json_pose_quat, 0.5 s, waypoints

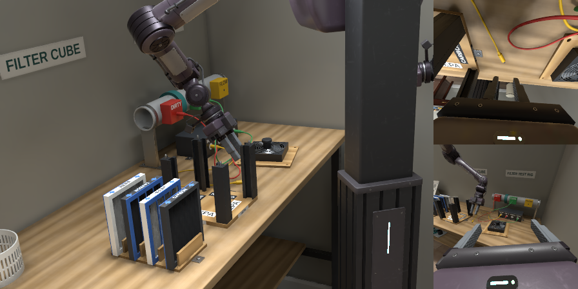R 324 -209 1045, 33 94 -7, 93 -32 17, 110. L 228 266 889, -33 -46 -83, 81 -59 0, 32. Base. Camera -1189 544 1425, 93 -14 -33, -18 -98 -8
{"right": {"position": [0.324, -0.209, 1.045], "rotation": [0.343, -0.559, -0.473, -0.589], "gripper": 0.110}, "left": {"position": [0.228, 0.266, 0.889], "rotation": [0.135, 0.851, 0.435, -0.263], "gripper": 0.032}, "base": [0.000, 0.000, 0.000]}

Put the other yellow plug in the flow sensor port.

{"right": {"rotation": [0.343, -0.558, -0.473, -0.589]}, "left": {"position": [0.217, 0.278, 0.860], "rotation": [0.116, 0.878, 0.373, -0.277]}}
